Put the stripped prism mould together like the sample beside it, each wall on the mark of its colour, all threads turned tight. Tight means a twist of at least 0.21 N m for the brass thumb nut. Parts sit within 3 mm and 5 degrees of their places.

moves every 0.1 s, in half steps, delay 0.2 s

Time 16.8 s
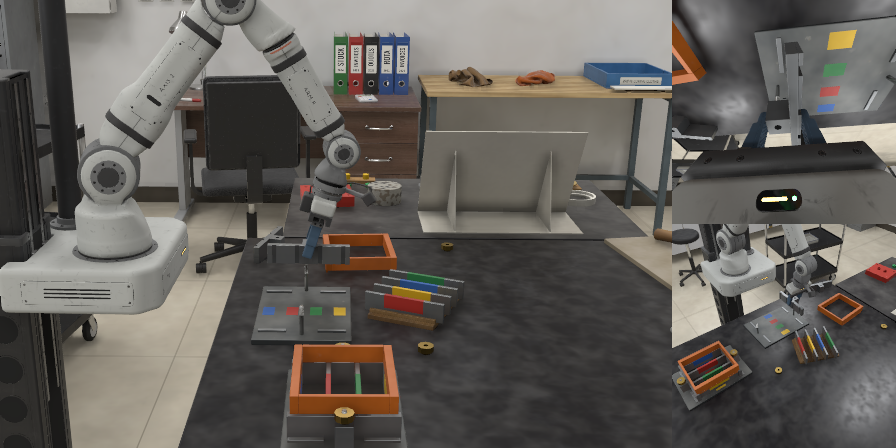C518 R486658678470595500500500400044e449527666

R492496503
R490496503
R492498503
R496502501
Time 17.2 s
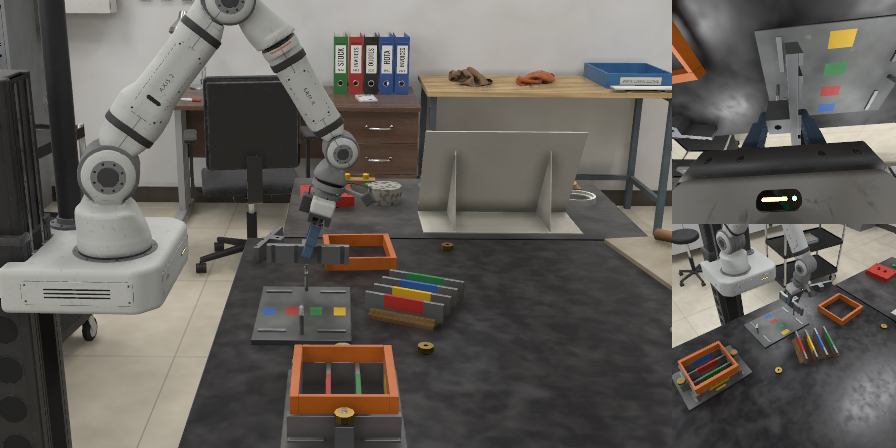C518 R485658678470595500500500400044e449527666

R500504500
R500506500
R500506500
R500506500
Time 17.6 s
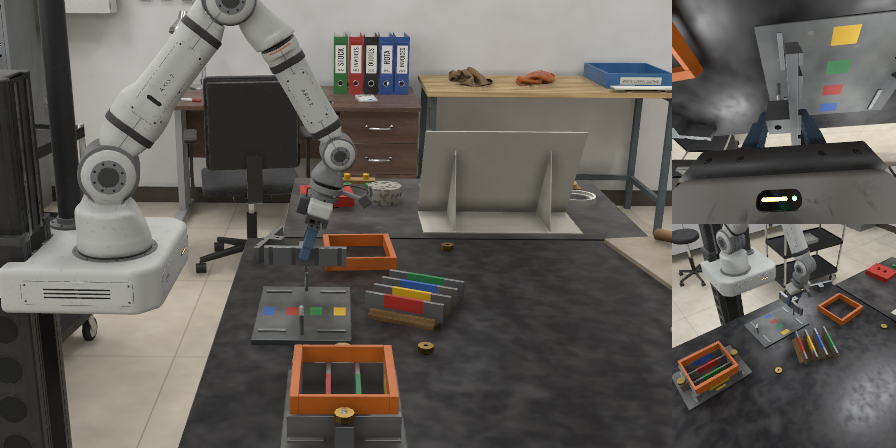C518 R484660678470595500499500400044e450528667

R500504500
R499504498
R499506498
R500506500
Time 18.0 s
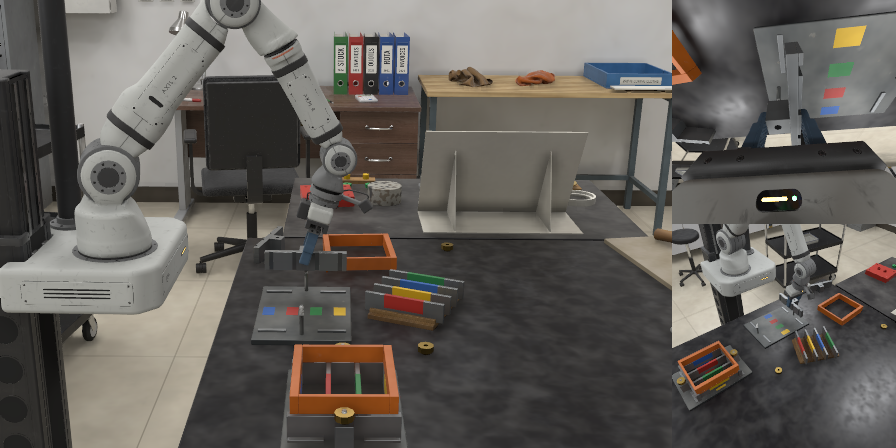C518 R484662678470595500499500400044e452529667

R500506500
R500504500
R500504500
R500502500
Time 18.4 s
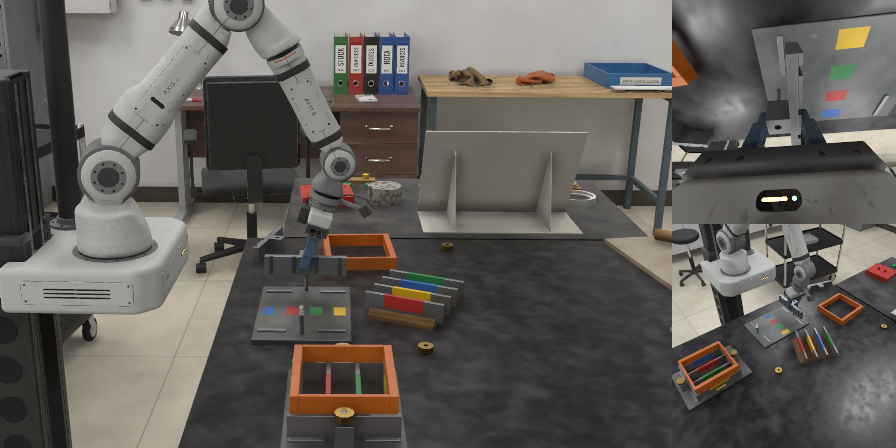C518 R484665678470595500499500400044e453531667

R500498503
R498496501
R496496498
R498494497
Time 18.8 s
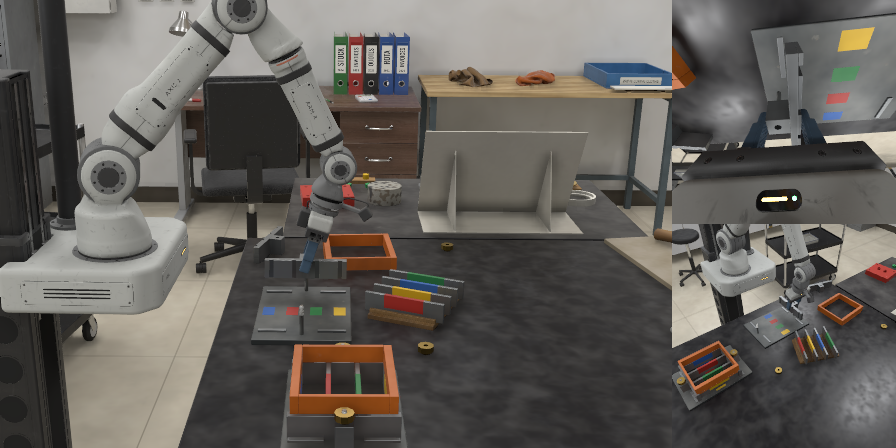C518 R484667679470595500500500400044e454532668

R499494496
R502494499498500501500
R503496500
R501498502
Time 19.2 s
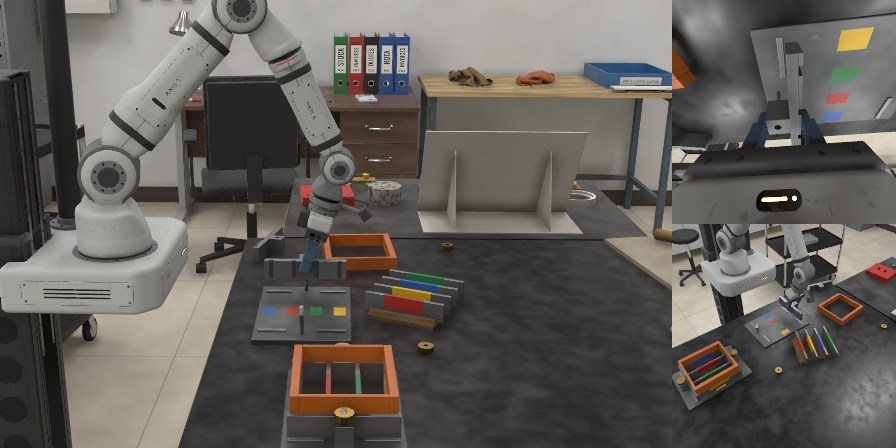C518 R484667678470595501499500400044e454532667

R497500500
R497502500
R499504498
R500504500
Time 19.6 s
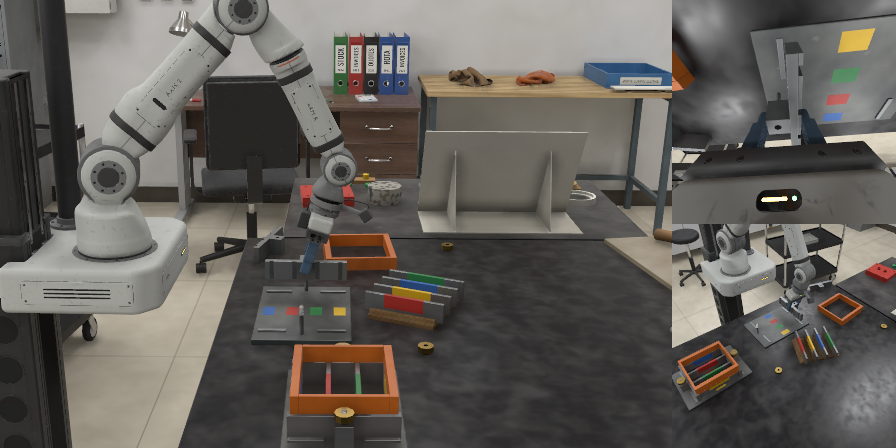C518 R484668678470595500499500400044e455532668

R500506500
R500506500
R499506498
R499504498
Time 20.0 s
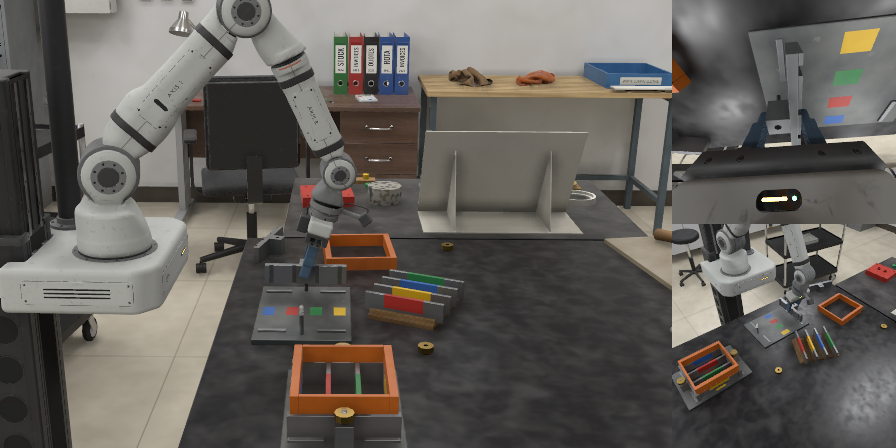C518 R484670678470595500499500400044e457534668

R500504500
R500506500
R500506500
R499504498
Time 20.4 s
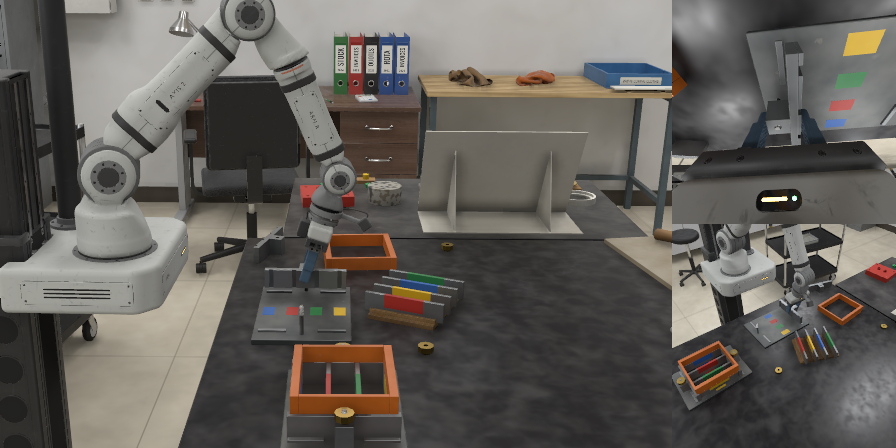C518 R484672678470595500499500400044e458535669

R499504498
R500504500
R498504501
R497500502
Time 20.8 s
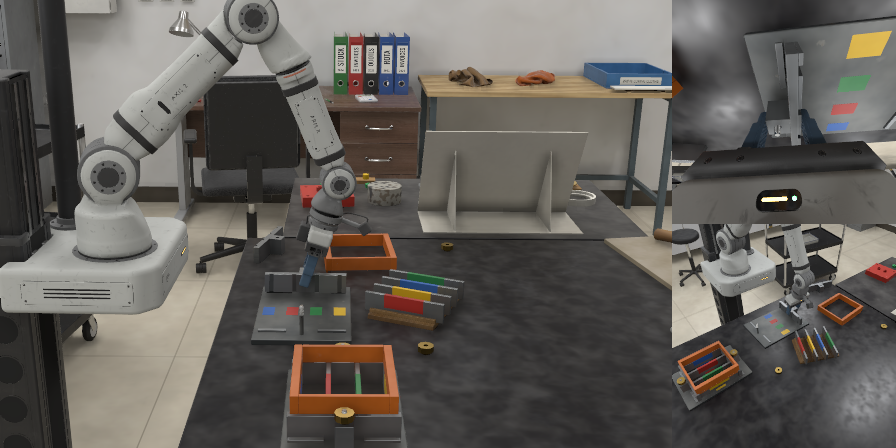C518 R484675678470595500499500400044e460537669

R498500501
R498502501
hold
R498500501
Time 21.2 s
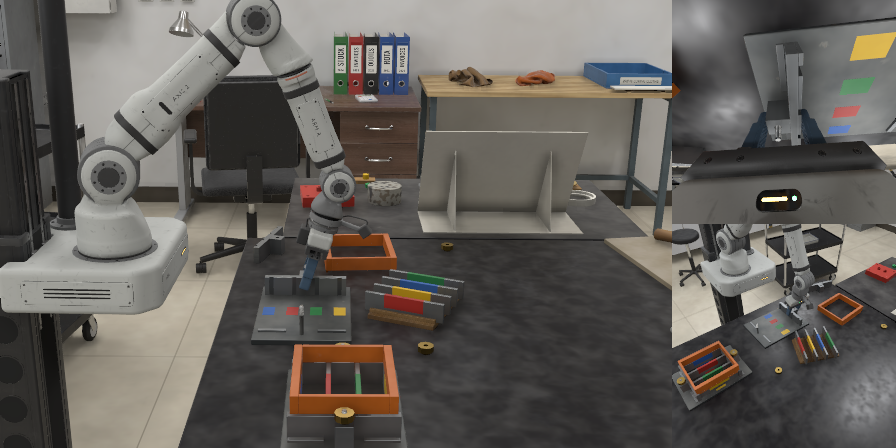C518 R484676679470595500500500400044e461538669

hold
hold
R500494500
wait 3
R500500500500500500510
R498502501
R498504501
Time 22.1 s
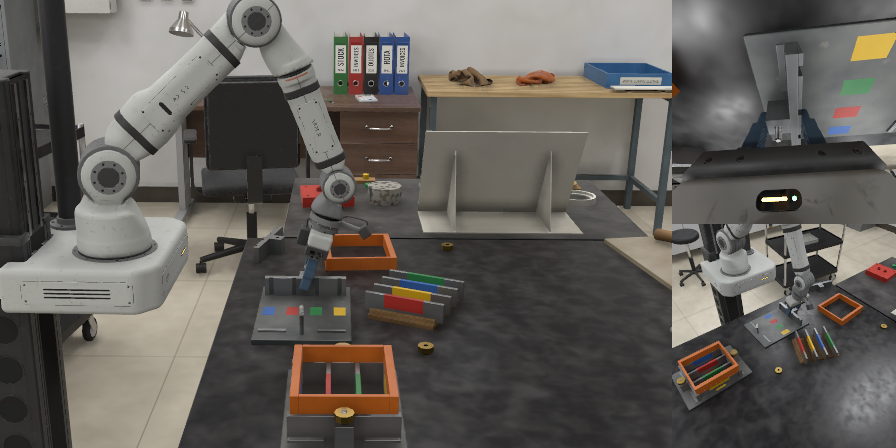C518 R484676679470595500500500400044e461538669

R497504500
hold
hold
R500500500
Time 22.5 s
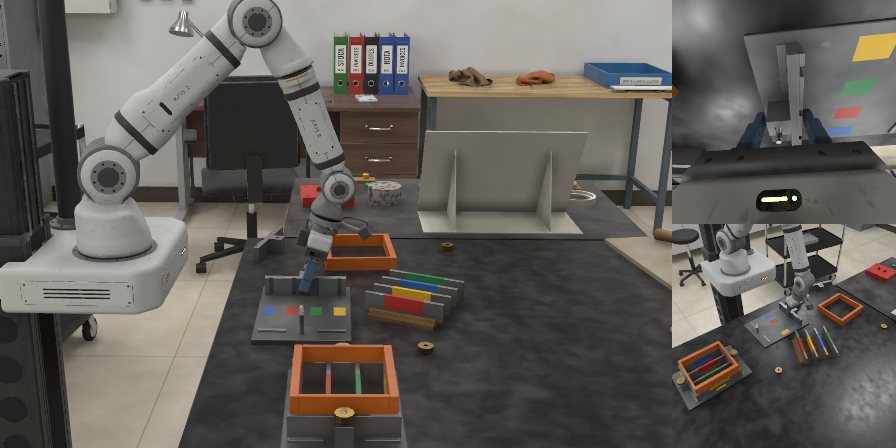C518 R484677679470595500500500400054e461538670

hold
hold
R500470503500500500508
R499438508500498497500
R492412526500484490500
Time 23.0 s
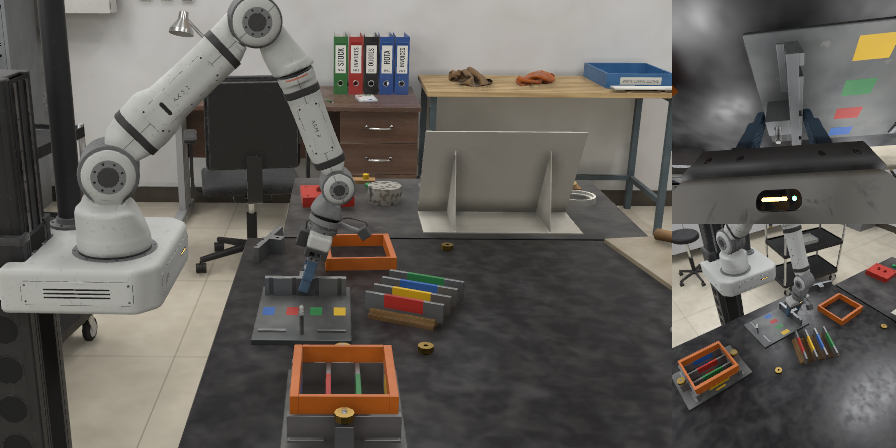C518 R484675679470595500500500400054e460537669

R488404547502468483500
R482424578504454479500
R476454597506444478500
R474486606507440479500
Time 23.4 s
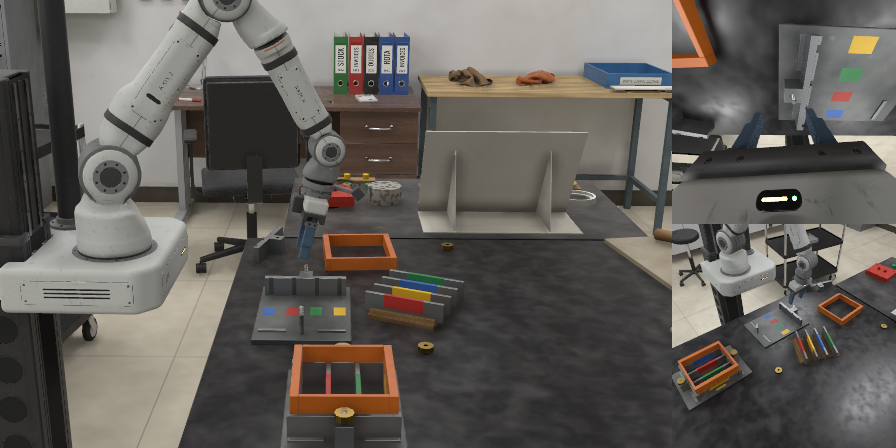C518 R482658686479598497516500401062e447526671

R474506609508438484500
R471518609509438488500
R471522609509438493500
R469524613509438495500
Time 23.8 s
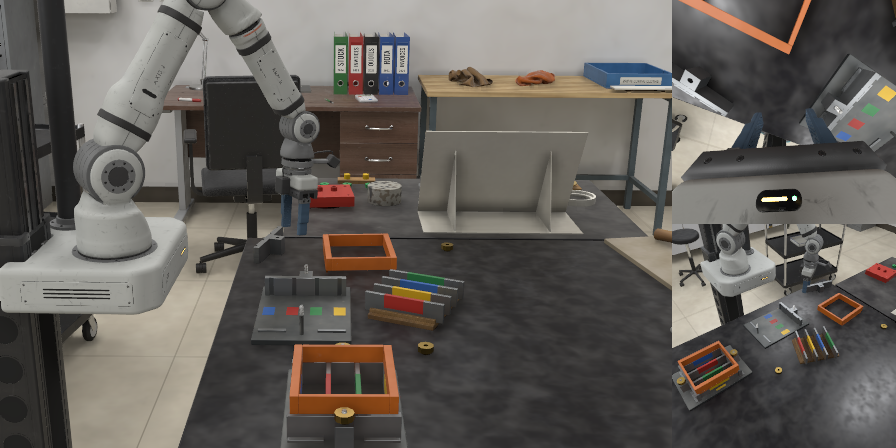C518 R476656709495600495558499419062e435522681

R467526614506438498500
R468530609503444498500
R472534598503454500500
R480536572503470500500
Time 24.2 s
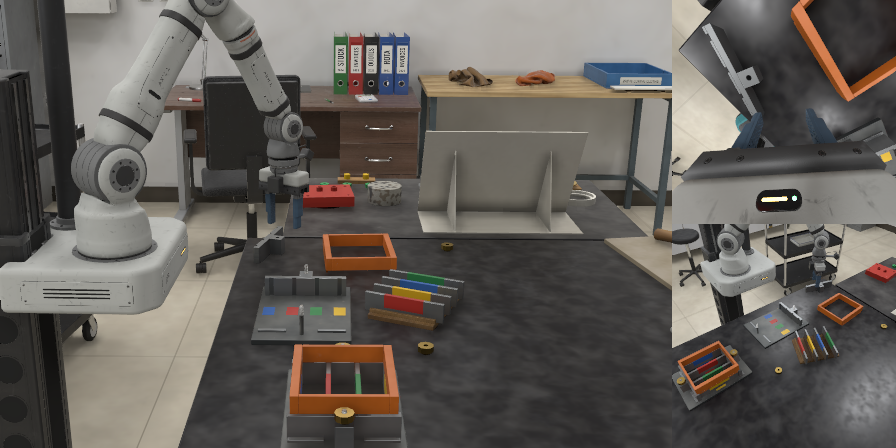C518 R469661734500600499589500454062e432526694

R487534545501486502500
R494520522
hold
R502500499502500499500
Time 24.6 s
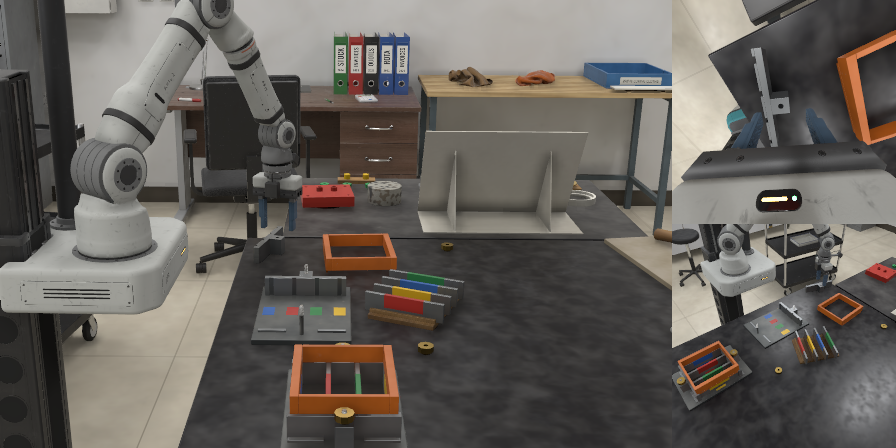C518 R465668748500600499596500471062e433534706

hold
hold
R491512505
R483526508500498500500
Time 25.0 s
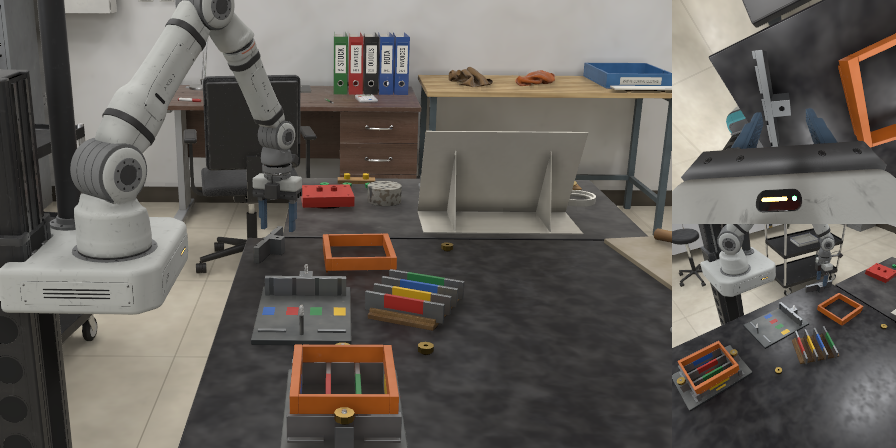C518 R465668748500600500596500472062e433534706

R486538508500496500500
R495540504
R498538501
R500532500
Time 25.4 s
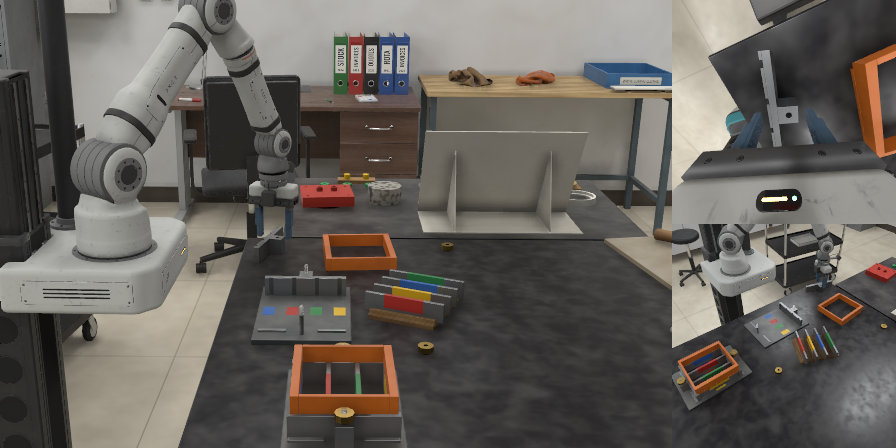C518 R463675749500600500596500473062e433536710

R500520500
hold
hold
hold
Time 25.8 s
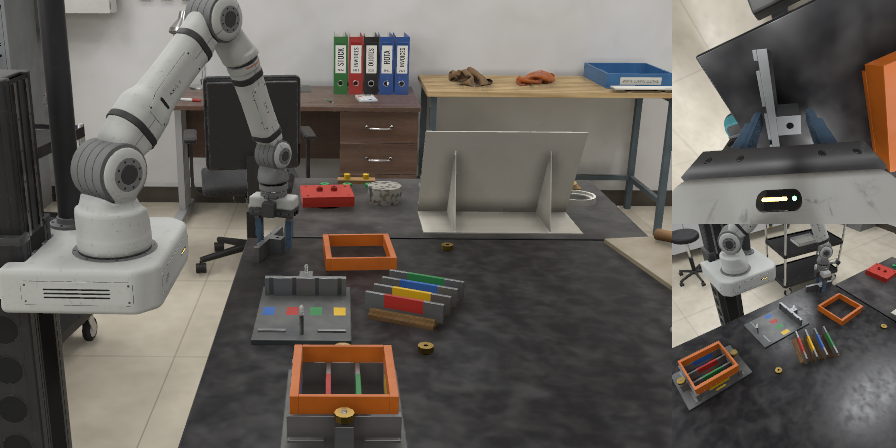C518 R463680749500600500596500473062e436541713

R499500498500500500460
R499500498500500500460
R500500500500500500460
R500500500500500500460
R500500500500500500460
R500498500500500500490
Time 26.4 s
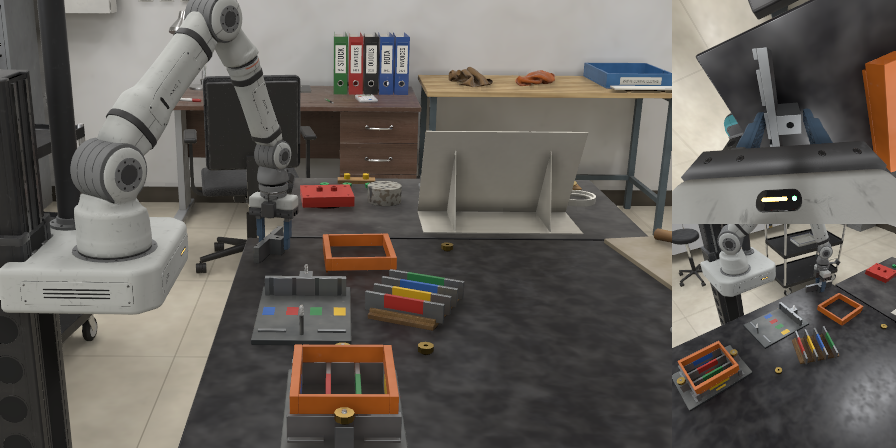C518 R463680749500600500596500473050e436541713

R500482497500500500490
R501454492500500500490
R507428469500504500500
R511410436500514500500
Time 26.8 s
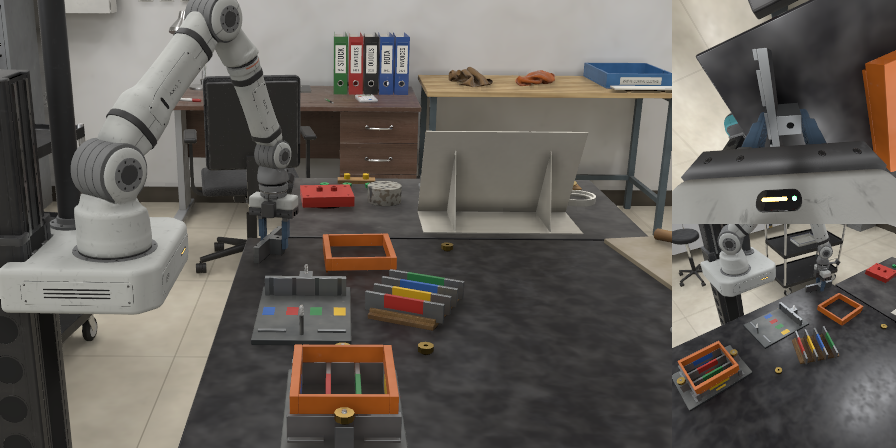C518 R463679749500600500596500473044e434538711

R518422405500524500500
R520446388500532500500
R522468382500536500500
R524480378500540500500
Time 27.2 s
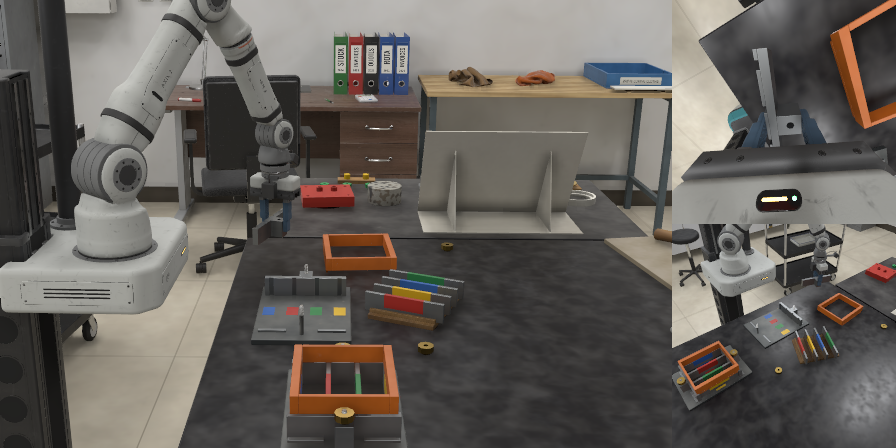C518 R465664736500600500593500464044e431528699

R524484375500542500500
R521486374498542501500
R523486376500544500500
R523488376500546500500
